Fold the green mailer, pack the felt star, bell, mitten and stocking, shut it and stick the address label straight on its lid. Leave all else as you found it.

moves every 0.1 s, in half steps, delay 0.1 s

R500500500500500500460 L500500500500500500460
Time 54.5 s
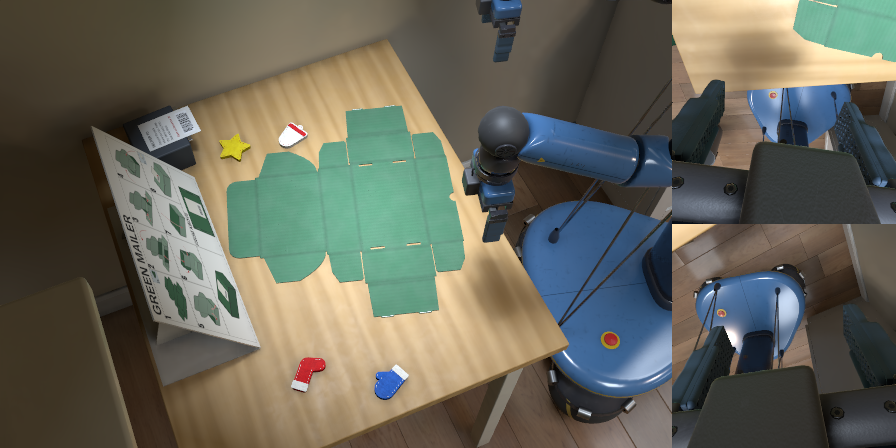C560 R568813530500600500489500599094e644780535 L552813430500600500489500599094e630775429

R493510504500500500460 L502510490500500500460
R481524506500500500460 L506524476500500500460
R467540511 L511542461
R454554514500500500460 L513556448500500500460
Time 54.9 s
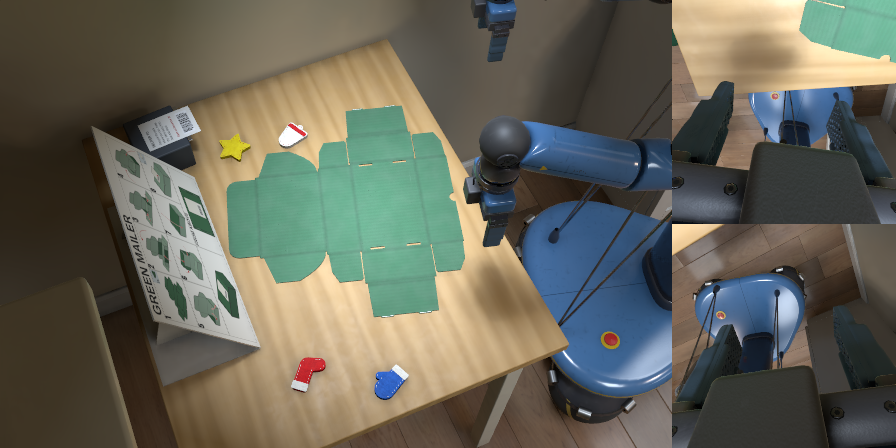C560 R564819532500600500489500599064e641780535 L554819425500600500489500599066e632776427

R445566517500500500460 L516566437500500500460
R439574519501500501460 L515574430500500500460
R441572518501500501464 L515572433500500500460
R450562516 L515564441499500501464
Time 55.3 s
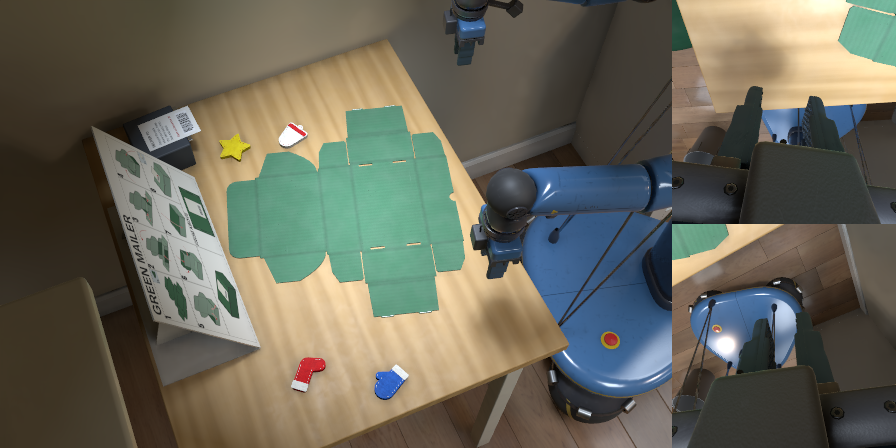C560 R550836536501600500489500599000e630778535 L557836409501600501489499599014e635777424

R460550515 L513550451
R470536511 L511536464
R483520505 L505520479
R494506503 L502508493
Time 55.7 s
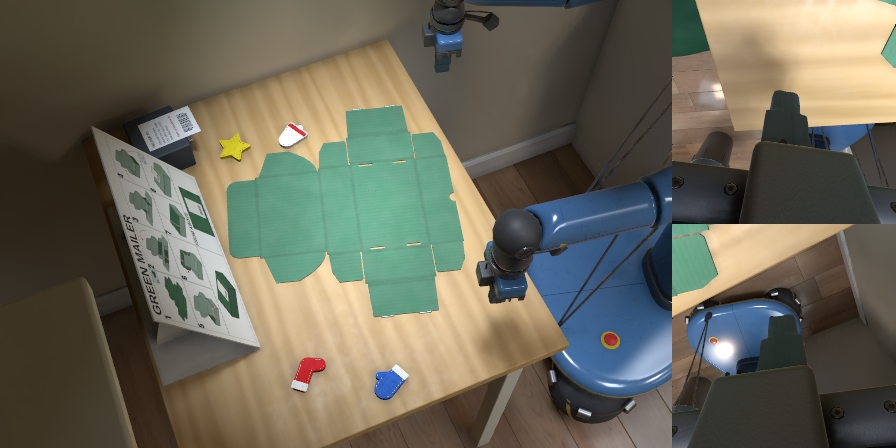C560 R544843538500600500489500599000e623777536 L559843402500600500489500599000e636777422

hold
L501498501
hold
B502500500
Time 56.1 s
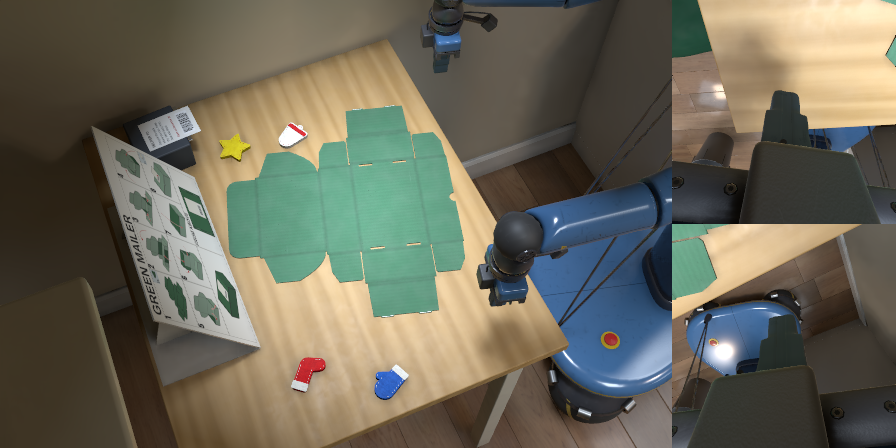C560 R544843538500600500489500599000e623777536 L559843402500600500489500599000e636777422

B507499499
B513499499
B519498499
R494504500 B525498498
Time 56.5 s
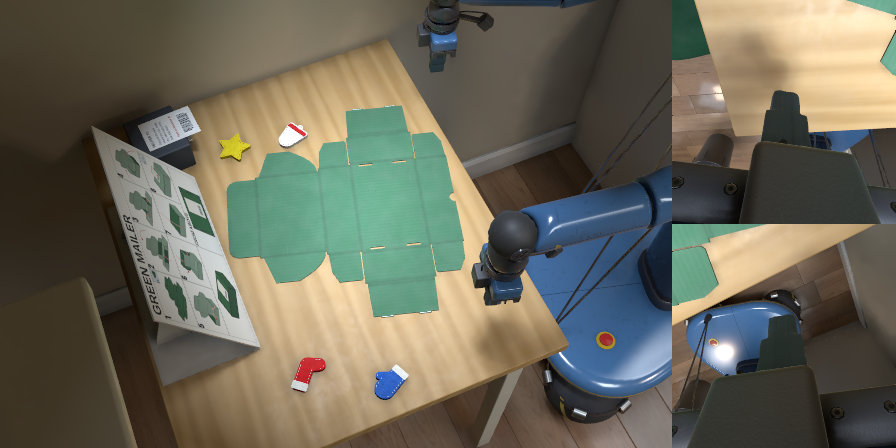C560 R538843538500600500489500599000e618777536 L553843403500600500489500599000e631777422

B529498498
B531498498
B532497497
B532497497
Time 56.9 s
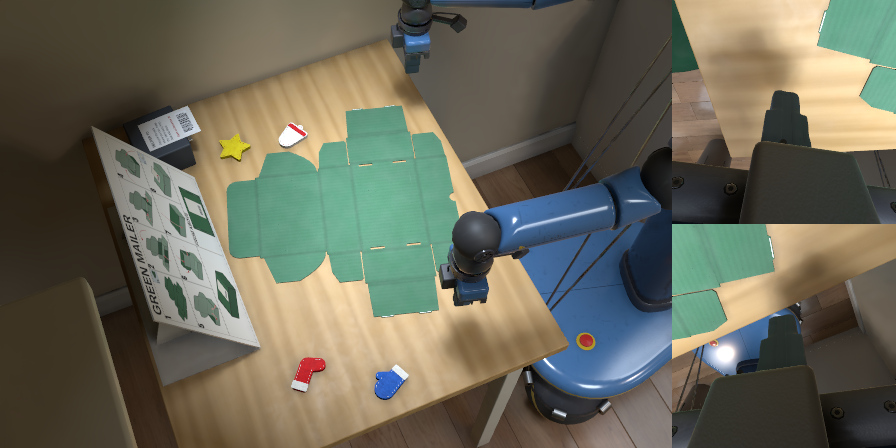C560 R524843539500600500490500600000e605777536 L537843403500600500490500600000e617777422

B531497498
B528497498
B525498498
B520499498
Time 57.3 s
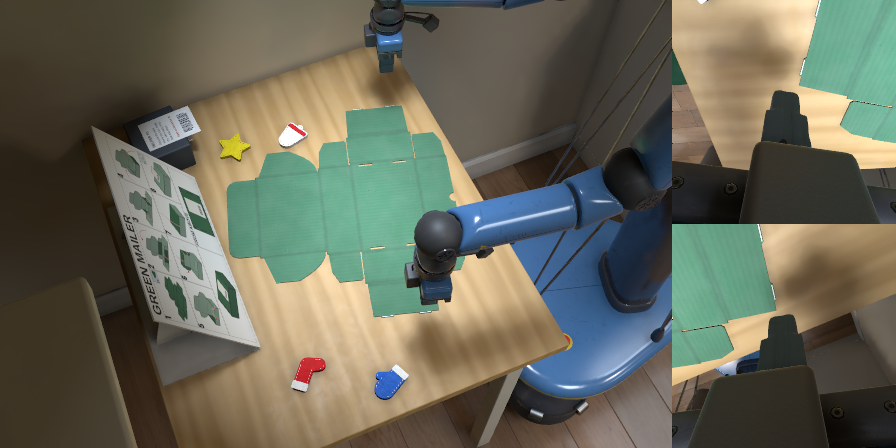C560 R511844540500600500491500600000e592777536 L524843404500600500491500600000e603777422

B515499499
B508499500
hold
hold
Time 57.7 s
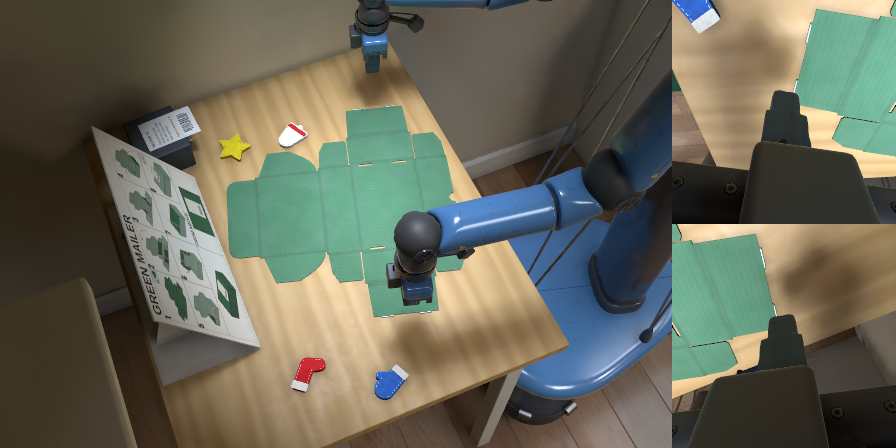C560 R508844540500600500491500600000e588777536 L521844404500600500491500600000e599777422

hold
hold
hold
hold
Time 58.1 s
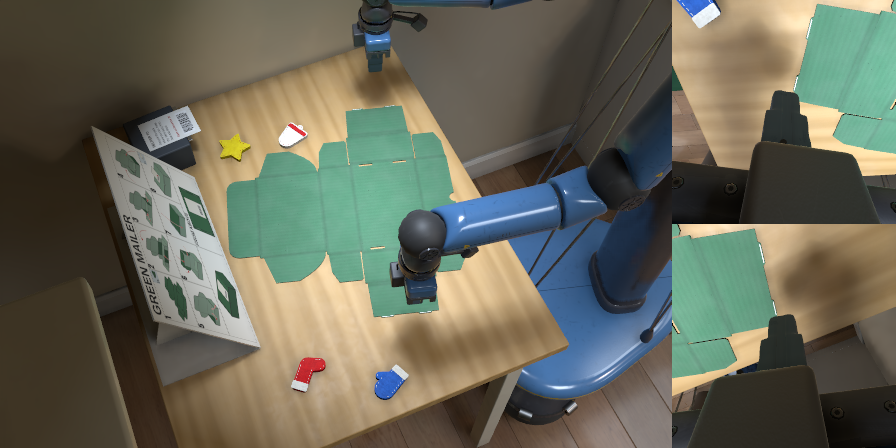C560 R509843540500600500491500600000e588777536 L522843404500600500491500600000e599777422

R499504499 L499504499
R500512500e500514500 L500512500e500514500
R501526501e500530500 L503526500e500530500
R503540500e500540500 L503540500e500540500
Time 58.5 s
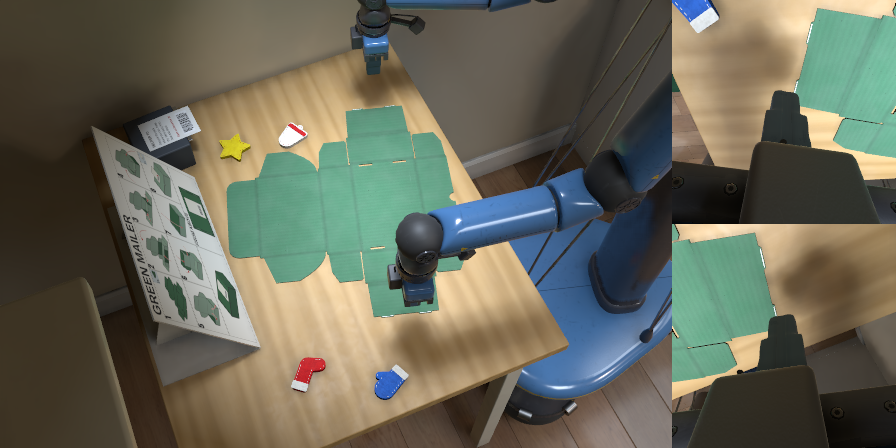C560 R509847540500600500491500600000e588780536 L522847404500600500491500600000e599780422

R500550500e500540500 L500550500e500540500
R500548500e500540500 L499548501e500540500
R500540500e500540500 L499540501e500540500
R500538500e500540500 L500538500e500540500
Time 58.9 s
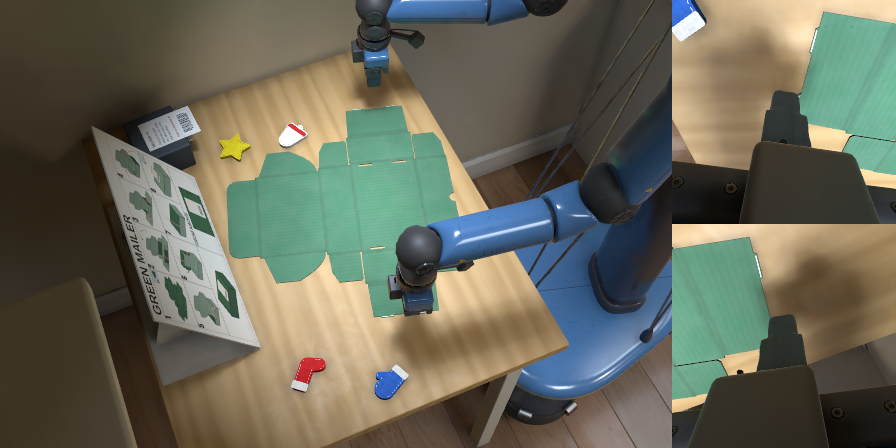C560 R509858540500600500491500600000e588789536 L521858404500600500491500600000e599789422

R500536500e500540500 L501536499e500540500
R500526500e500540500 L501526499e500540500
R500512500e501524499 L500512500e501524501
hold
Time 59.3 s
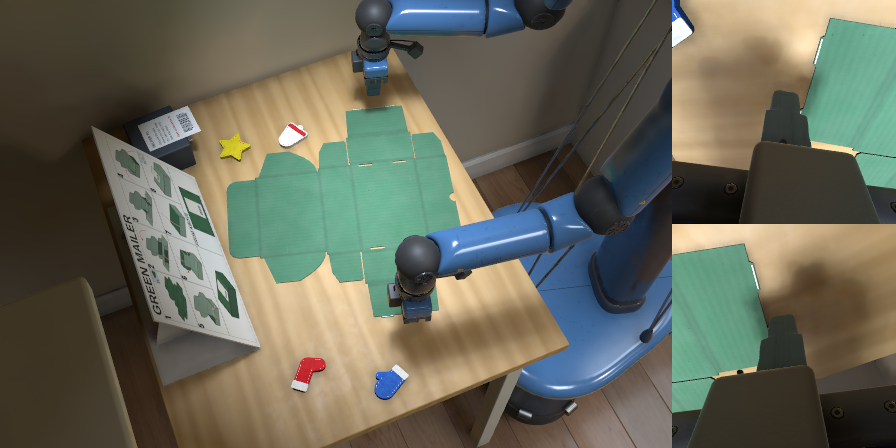C560 R509863540500600500491500600000e588797536 L522863404500600500491500600000e599797422

hold
hold
hold
R499508501 L496508504
R497518503 L493520507
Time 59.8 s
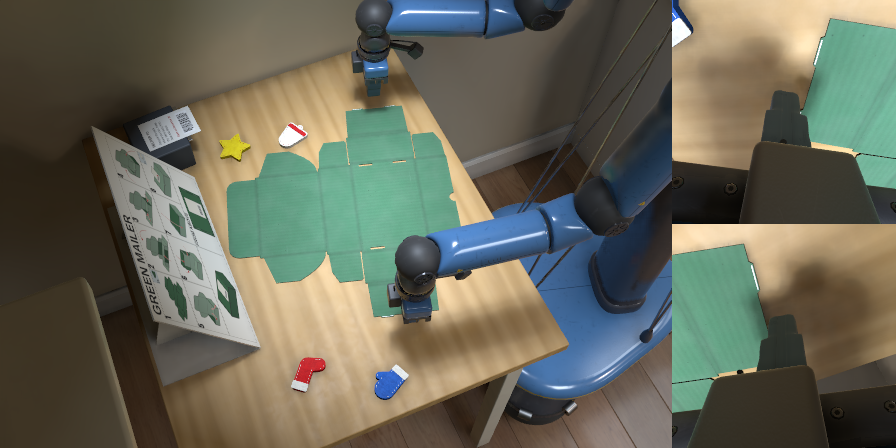C560 R509864540500600500491500600000e588796536 L521864404500600500491500600000e599796422

R497524500 L493526507
R500526497 L497524505
R500522494 L498520504
R500516494 L501516504
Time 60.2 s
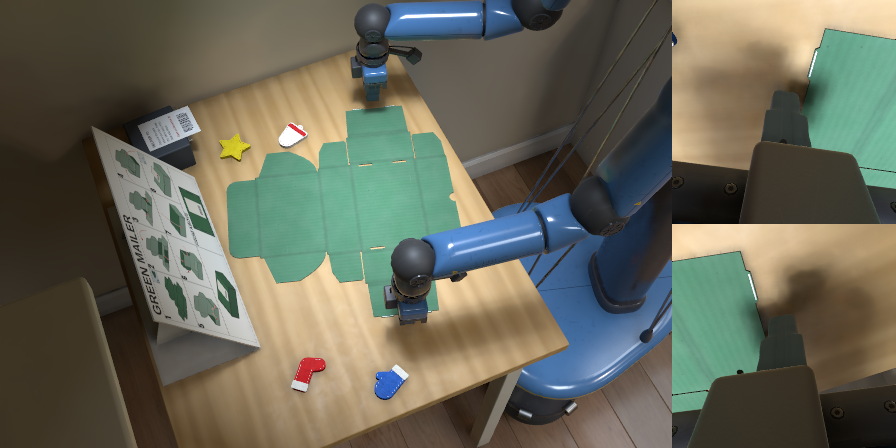C560 R508869539500600500491500600000e587796536 L520869405500600500491500600000e597796422

R500512494 L500512506
R502508493 L501510507
R502504490 L500504508
R501502489 L499500511
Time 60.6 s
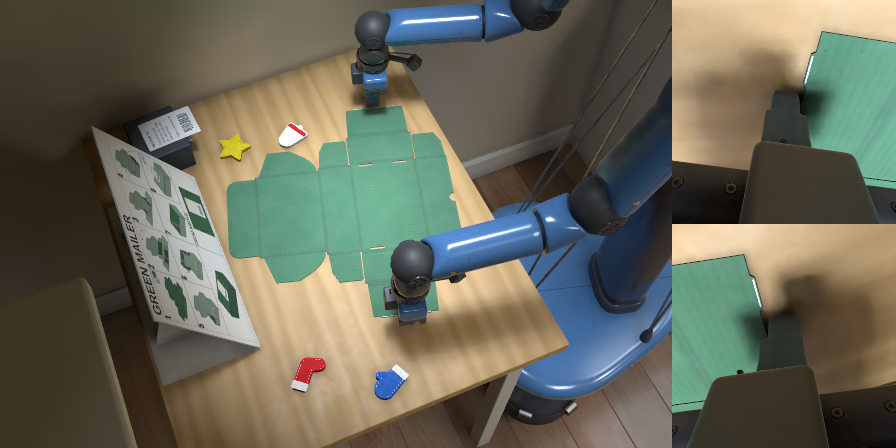C560 R508871538500600500491500600000e587796536 L520871406500600500491500600000e597796422

R502498493 L500496508
R500492497 L498492504
R500484497 L500484503
R502478496 L501478504
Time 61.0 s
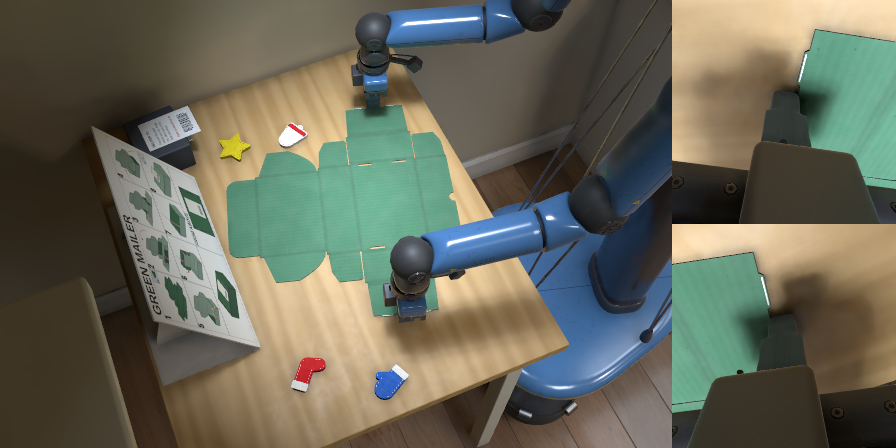C560 R508869537500600501491499600000e587796535 L520869408500600499491501600000e597796423

R503472492 L500474508
R502470487 L499470511
R501468483497500500500 L499466517
R501468477 L499466523
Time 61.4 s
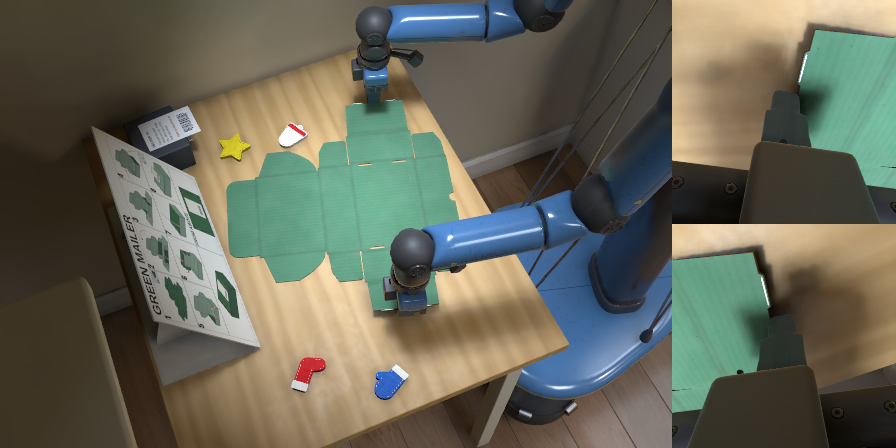C560 R509863535500600501491499600000e588796535 L520863409500600499491501600000e598796423

R503468470 L498470528
R503470468 L498472534
R504474462 L496474538
R504480456 L496478544
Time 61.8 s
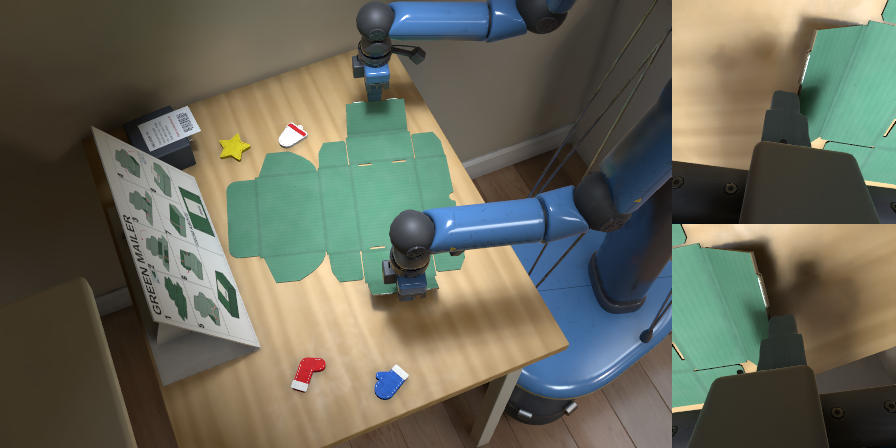C560 R509856530500600501491499600000e589796533 L520857415500600499490501600000e599796425

R504486451 L496486549
R506494447 L496494552
R506504444 L495504555
R506514447 L495514555
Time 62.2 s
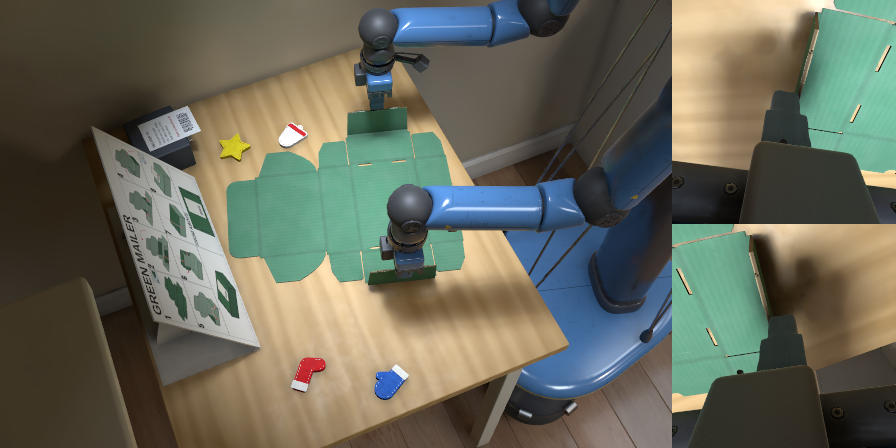C560 R510853520500600500491500600000e589796531 L519853425500600499490501600000e598796427

R506524449 L494524551
R505532455 L496532544
R503536465 L497534535
R503538473 L497538527
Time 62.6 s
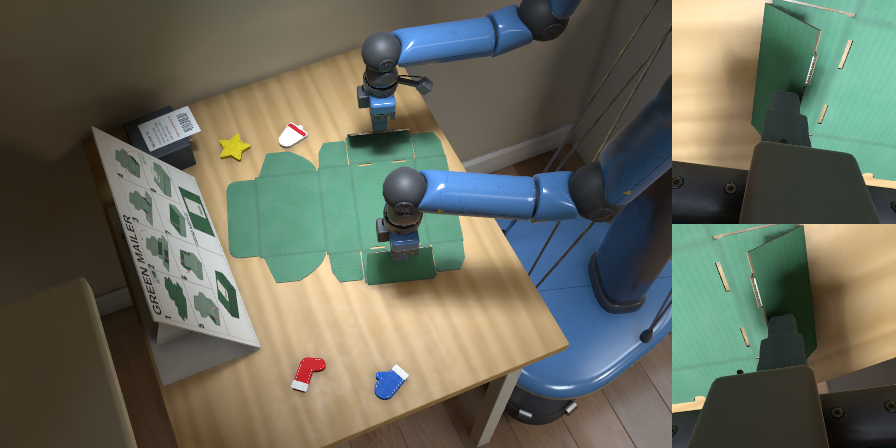C560 R511860508500600500491500600000e588796529 L517860436500600499491501600000e597796430

R502536482 L498538518
R501534489 L499534511
R500530494 L501528504
R500520500 L501520501
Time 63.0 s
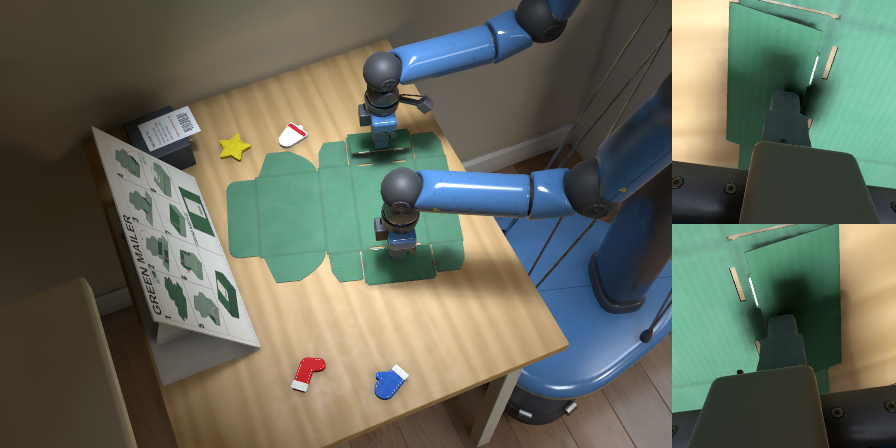C560 R511868505500600500491500600000e587796527 L517867439500600500491500600000e596796431

R501492504 L500492497
R499464511 L500464492
R499450523 L503450476
R496448538 L505448461
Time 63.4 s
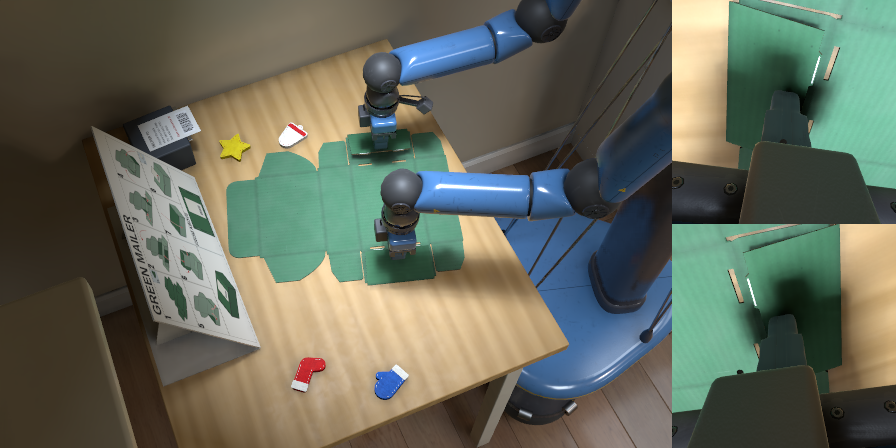C560 R511863507500600500491500600000e588796529 L517863438500600500491500600000e597796430

R494458553 L506460447
R493474565 L505474434
R493494570 L506492428
R492502566 L504502435
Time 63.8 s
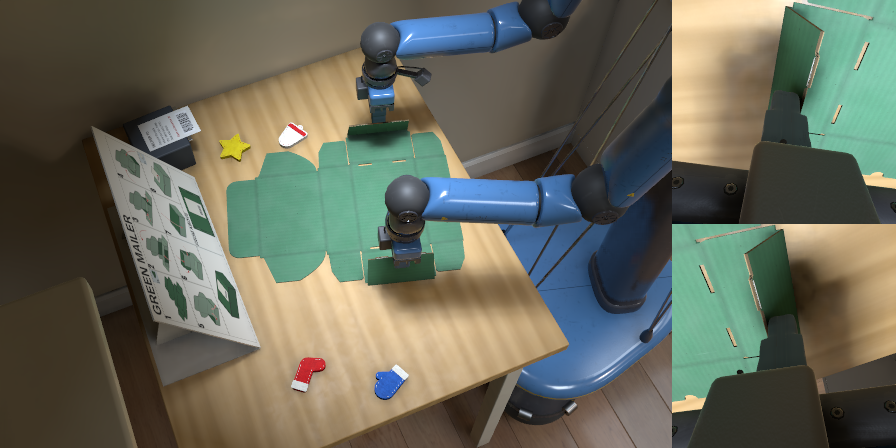C560 R510856522500600499491501600000e589797532 L519856423500600500491500600000e599796426

R484480533 L491480465
R469454498 L469454495
R440460475 L436460512
R416484465 L411484520
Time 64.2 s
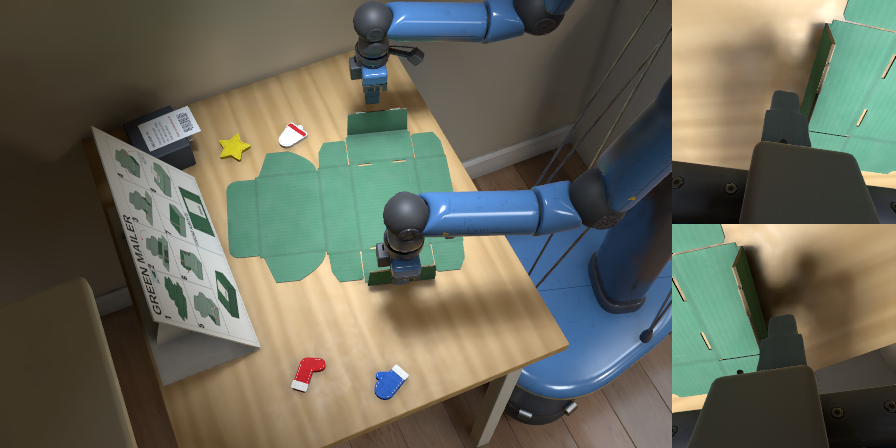C560 R503849524500600500491500600000e582794532 L512849420500600500491500600000e591794425

R407506462 L403506520
R417524467 L413524516
R451548482 L449548508
R486566496 L486566502
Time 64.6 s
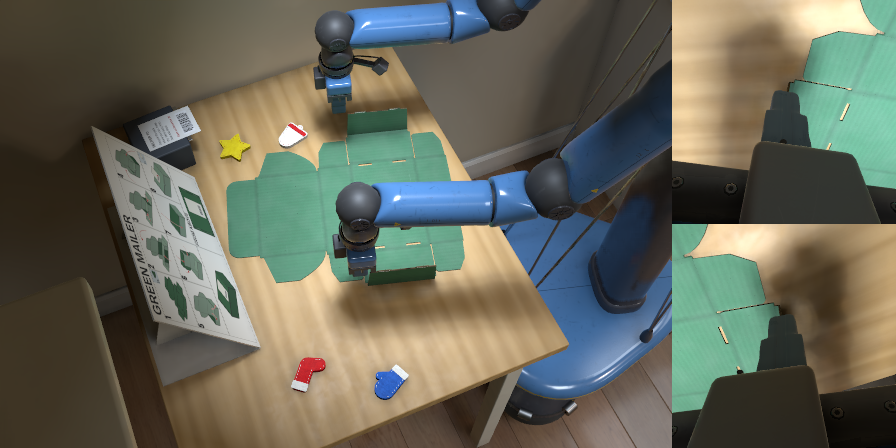C560 R485855517501600500491500600000e564785528 L494855423501600500491500600000e573785426

R503562503 L503564497
R505546503 L506548497
R501526501 L501524499
L500508500
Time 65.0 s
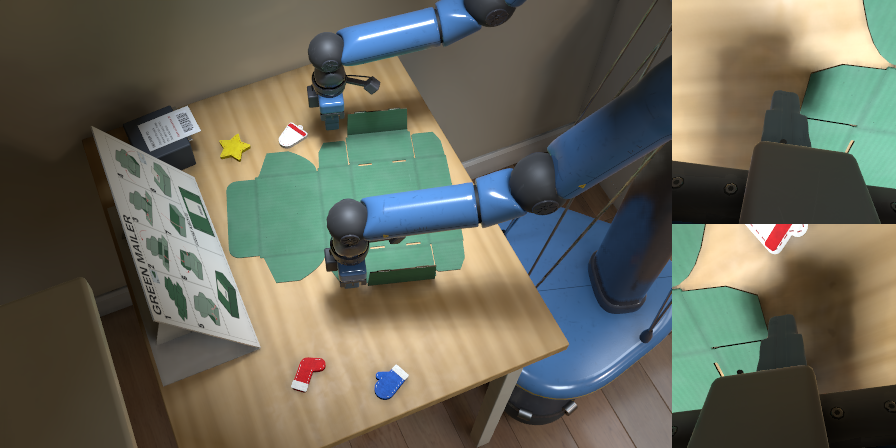C560 R486865518500600500491500600000e562784528 L494865423500600500491500600000e570783426

hold
R501500501
hold
hold
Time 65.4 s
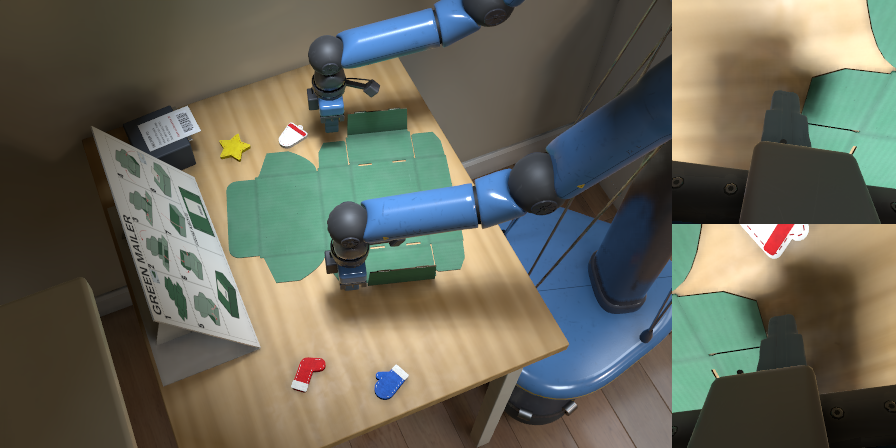C560 R486866518500600500491500600000e562784528 L494866423500600500491500600000e571783426

R503498500
L503498500
hold
hold
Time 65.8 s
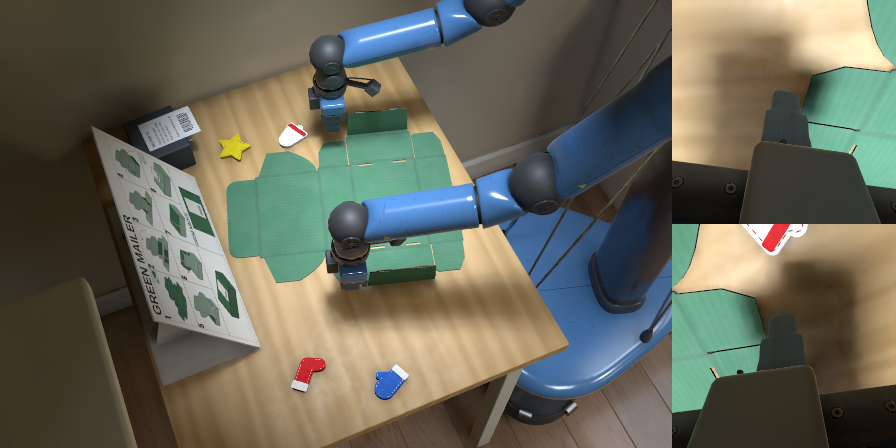C560 R486866518500600500491500600000e562784528 L495865423500600500491500600000e571784426

L500500500
hold
R501506499 L500506503
R500520497 L500520506
R499526496 L498526507
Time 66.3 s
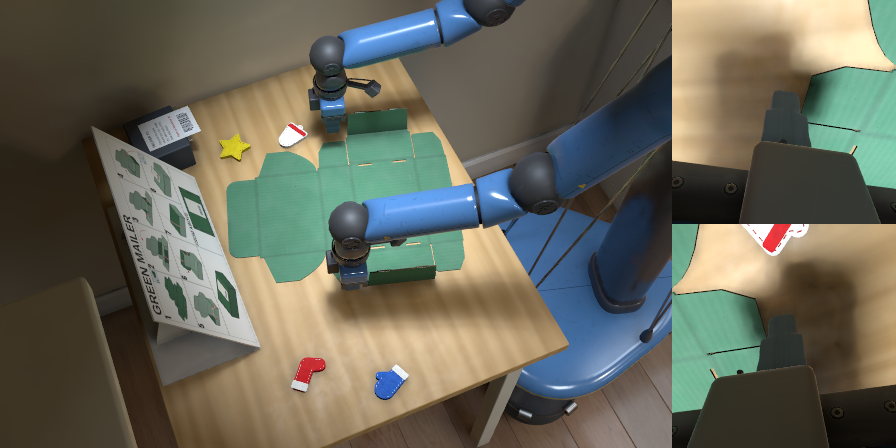C560 R486868517500600500491500600000e561783528 L494868423500600500491500600000e570783426

R500522494 L500522506
R500514494 L500512506
R502506493 L498506507
R502502490 L500502508
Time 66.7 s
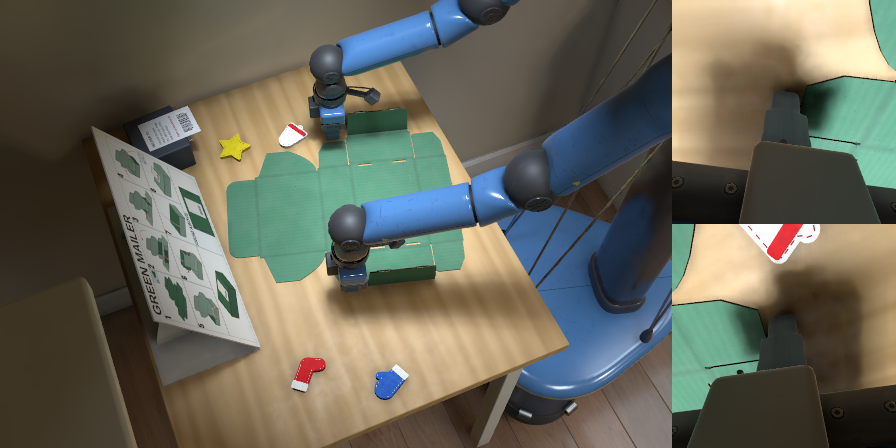C560 R486871516500600500491500600000e559782527 L494871425500600500491500600000e568781426

R502500490 L501500510
R502498490 L500496508
R502492496 L498490504
R502482496 L500482506
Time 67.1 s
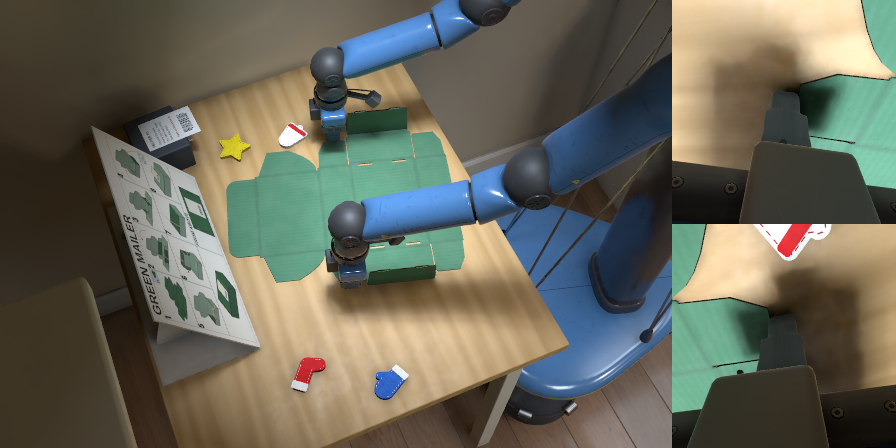C560 R486870515500600500491500600000e560783527 L494870426500600499491501600000e568782427

R502472493 L501474507
R501468489 L501468510
R502466485 L501466516
R500476494 L500478506
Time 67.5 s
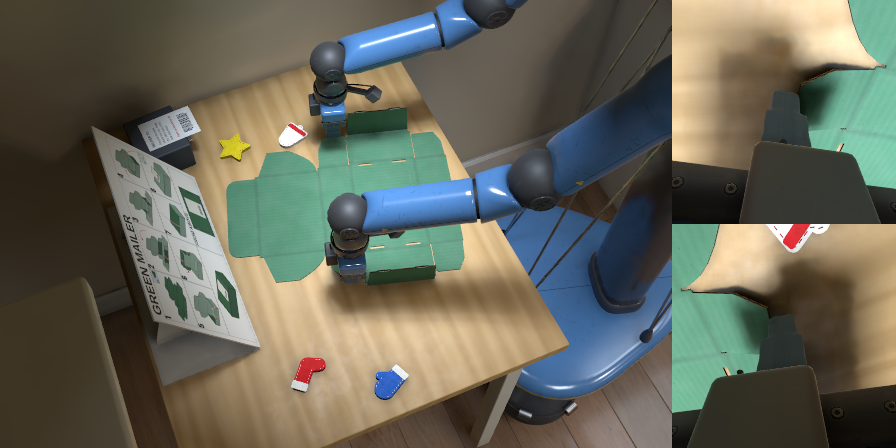C560 R486864513500600500491500600000e562784526 L494864427500600499491501600000e571784428

R499496517 L501496483
R497514530 L503514470
R497530527 L501530475
R498532513 L499532487
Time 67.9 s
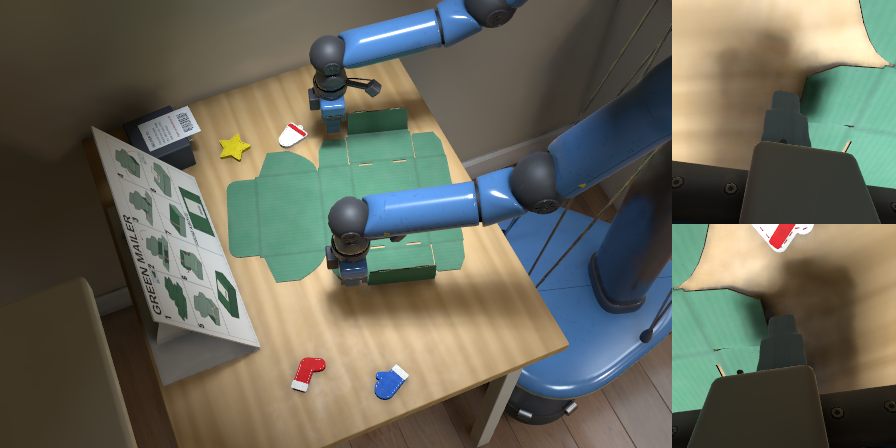C560 R486868518500600500491500600000e561784528 L494867423500600500491500600000e570783426

R501526499 L500526503
R502516487 L499516514
R501504477 L499504523
R503490479 L500490521
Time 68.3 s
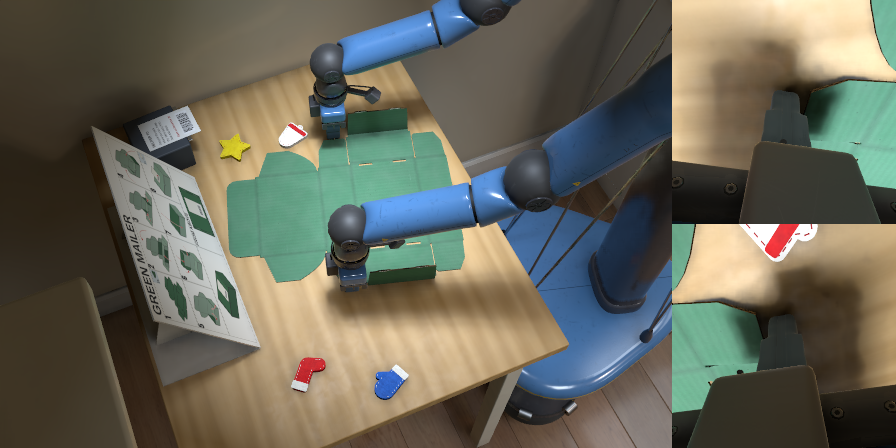C560 R486870516500600500491500600000e560782527 L494870425500600500491500600000e568782427

R502476487 L501476513
R504466486 L499466514
R504460478 L499460523
R505460466 L498460534
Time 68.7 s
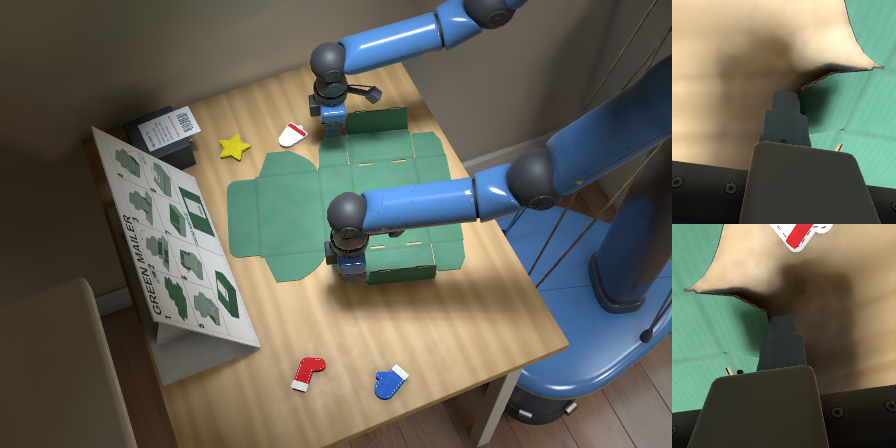C560 R486863512500600500491500600000e563784526 L494863429500600499491501600000e571784428

R504464456 L496464544
R504474448 L496474552
R505486442 L494486559503500500500
R503494441492500500500 L492494558508500500500
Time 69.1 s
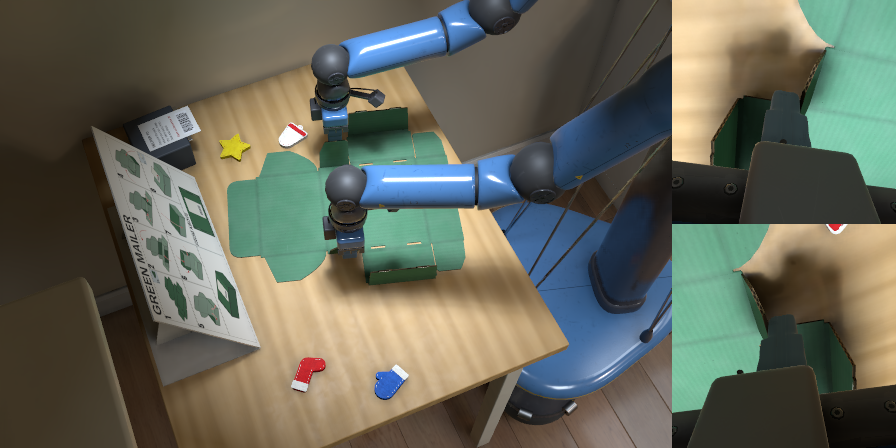C560 R487857502500600500491500600000e563784522 L493857439500600500491500600000e571784432

R505506442480500499500 L494504556520500501500
R506516449475500499500 L497516551527500503500
R507526456473500497500 L496526544527500503500
R505530466479500497500 L498530534521500503500
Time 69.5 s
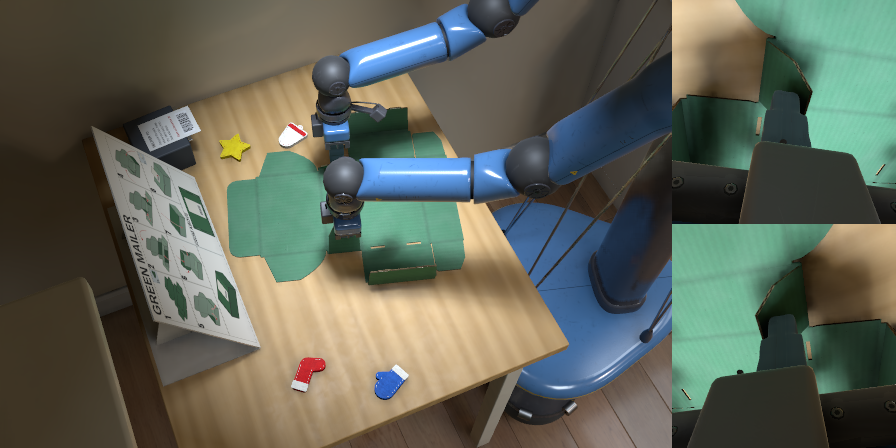C560 R489862489502598481491519598000e562783521 L492862452499598519491481598000e569782433

R503534476485500498500 L497532524515500502500
R501532483492500500500 L498532515508500500500
R500526492 L498526510
R500506500 L499506501
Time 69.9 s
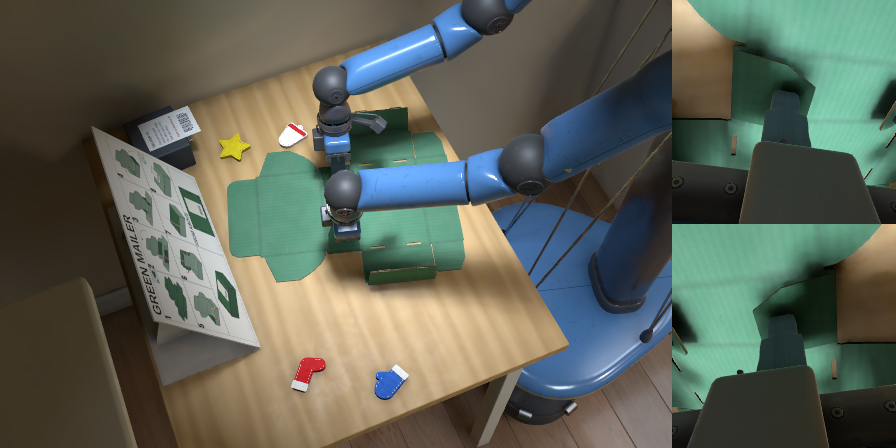C560 R489868486502597476491524597000e559781520 L491868455498597524491476597000e566780433

R500476508 L502476490497500500500
R499456525511500501500 L506458473489500499500
R499450547527500503500 L505450455475500499500
R495460563532500503500 L508460437469500498500
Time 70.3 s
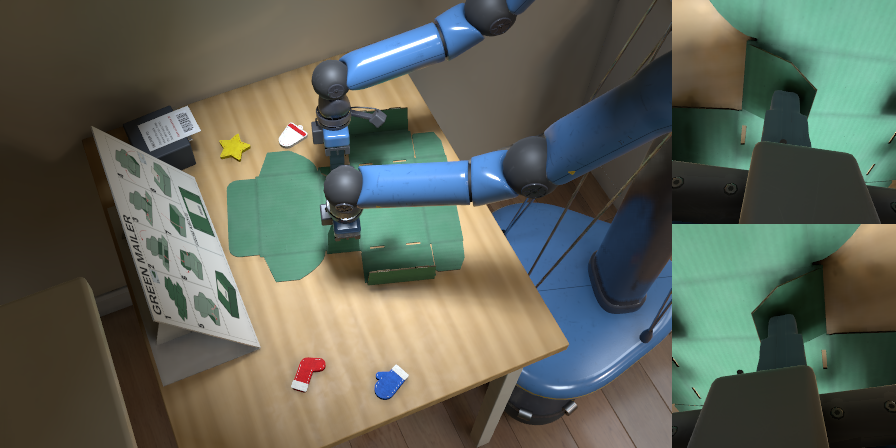C560 R488860492501599486491514599000e563784521 L492860449499599514491486599000e570783433

R494482578528500502500 L507482424473500497500
R512496567517500501500 L525498435482500498500
R549500540508500500500 L554500471490500498500
R582500520503500500500 L585498496
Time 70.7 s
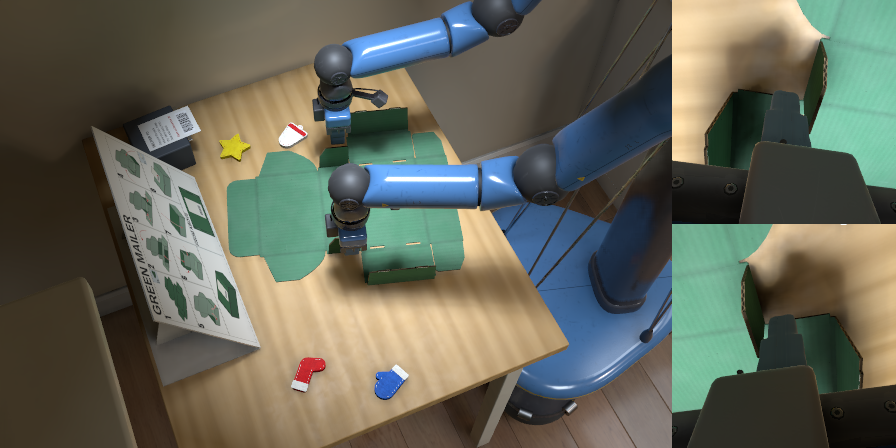C560 R494858506500600500491500600000e570788524 L500858437500600500491500600000e578788431

R604498514 L606496505
R615498515 L614498505
R615500515 L614500505
R611502516 L613502504
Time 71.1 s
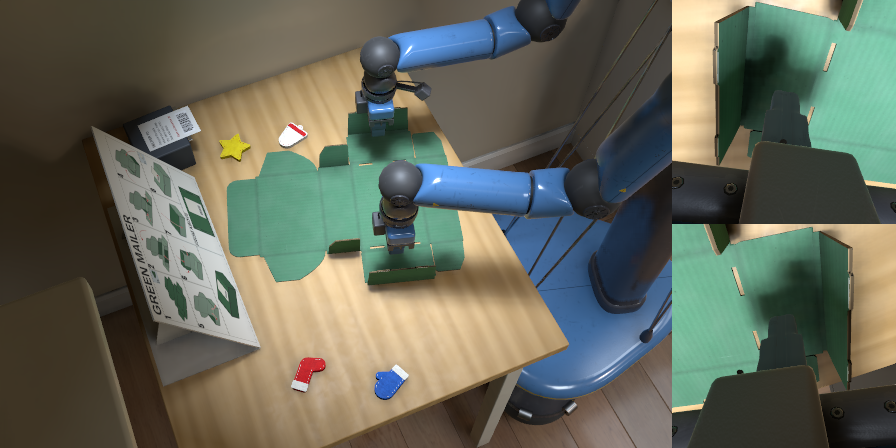C560 R516857509499600500491500600000e593797530 L522857437500600500491500600000e602797430

R609504520 L610504501
R589514531 L591514485
R553530547 L560530462
R520538552 L531536454
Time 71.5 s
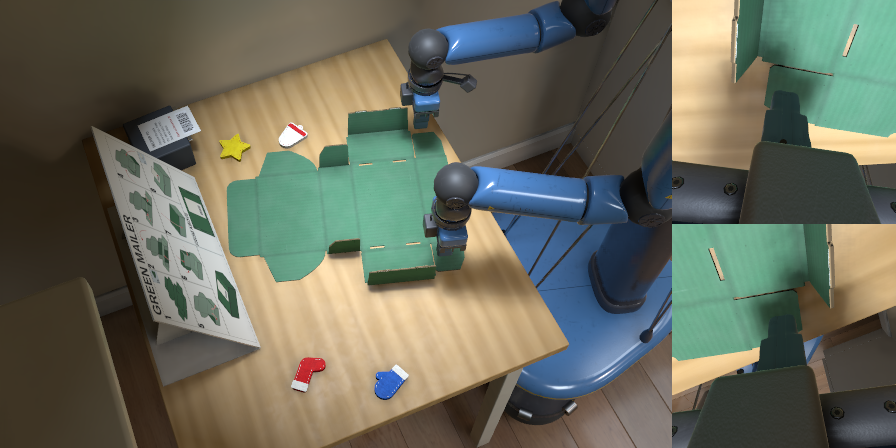C560 R535860516499600500491500600000e613800535 L542860433500600500491500600000e622800428

R500534543 L508534458
R493522528 L497522473500500500500
L496510490
hold
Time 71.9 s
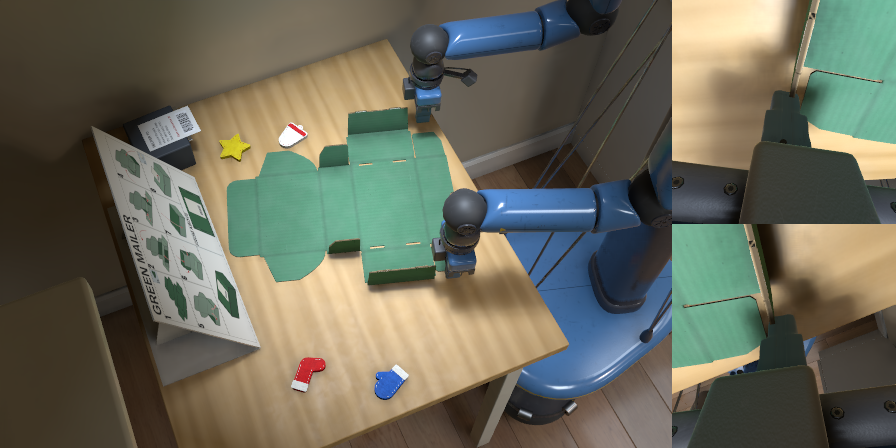C560 R535866523500600500491500600000e613800535 L543866427500600500491500600000e623800428

hold
hold
R502514496 L500512503
R503528495 L498526504
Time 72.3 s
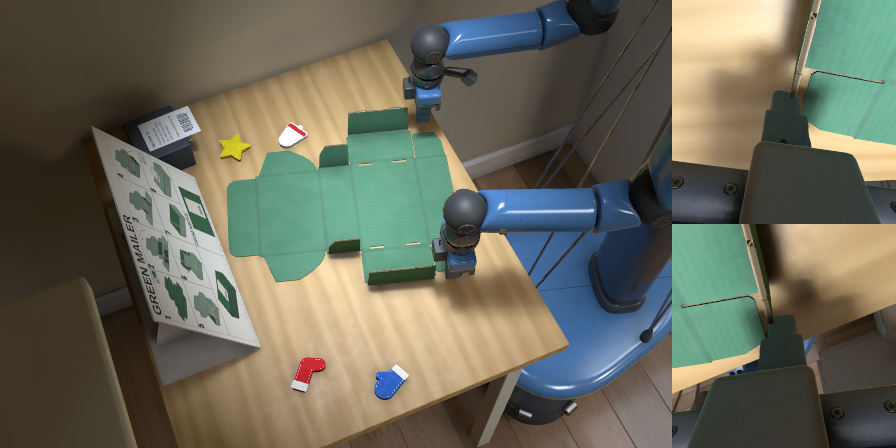C560 R535867522500600500491500600000e613800535 L543867428500600500491500600000e623800428

R502526496 L498526504
R500516494 L500518506
R499508493 L501510507
R502504493 L500504508
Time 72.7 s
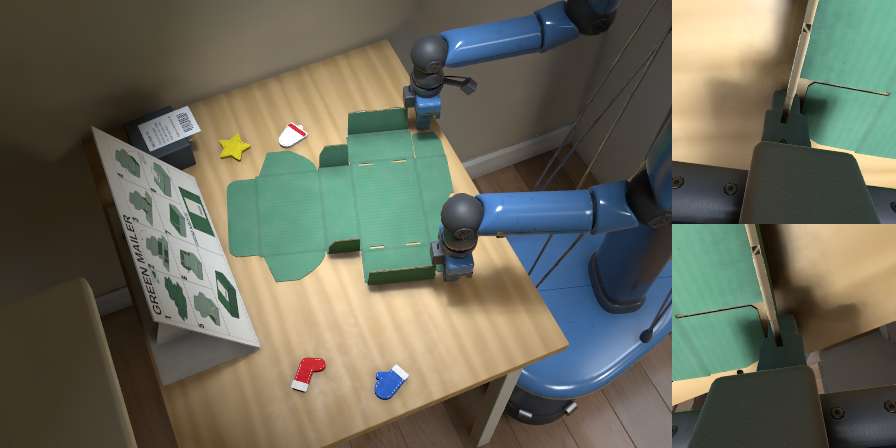C560 R535871521500600500491500600000e613800535 L543871429500600500491500600000e622800428

R502502490 L499500511
R502500490 L499500511
R500494492 L500494506
R500486494 L500486503
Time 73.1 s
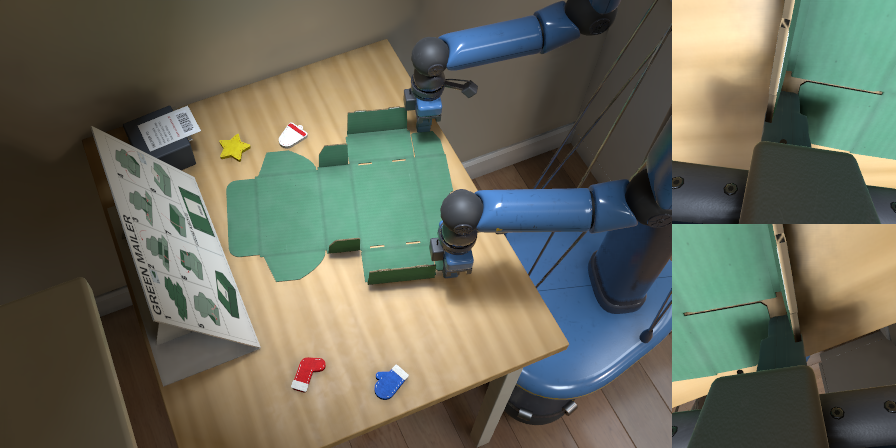C560 R535871520500600500491500600000e613800535 L543871430500600499491501600000e622800428

R500478494 L500478506
R500472492 L500472508
R502468487 L499468511
R502470487 L498468513
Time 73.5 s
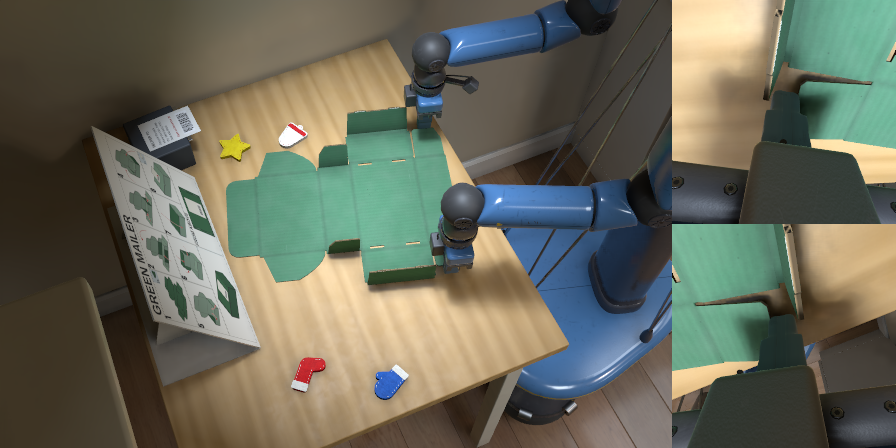C560 R535865518500600501491499600000e613800535 L543865431500600499491501600000e622800428

R500486506 L500486494
R499504525 L503506473
R498522528 L503522470
R499534520 L501532480
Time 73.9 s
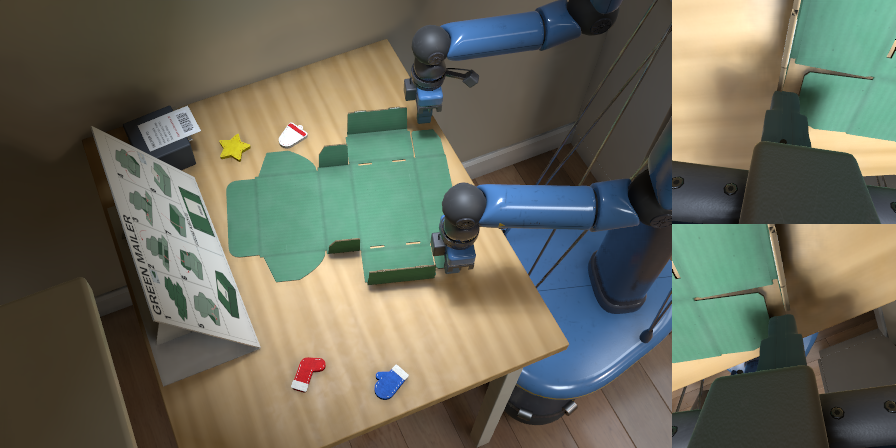C560 R535865522500600500491500600000e614800535 L543865428500600500491500600000e623800428

R500530506 L499530496
R500520492 L500522508
R501510480 L500510518
R501500477 L499498523
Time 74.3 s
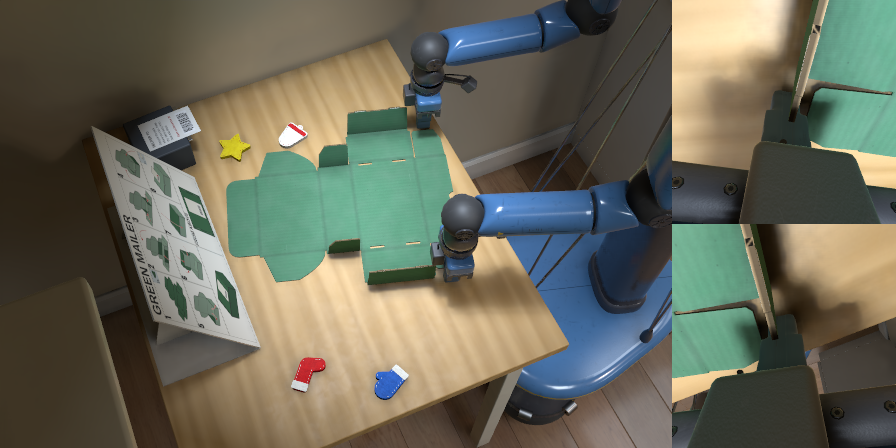C560 R535870521500600500491500600000e613800535 L543870429500600500491500600000e622800428

R501484483 L499484517
R501470489 L499470511
R502462482 L498462518
R503460473 L498460528
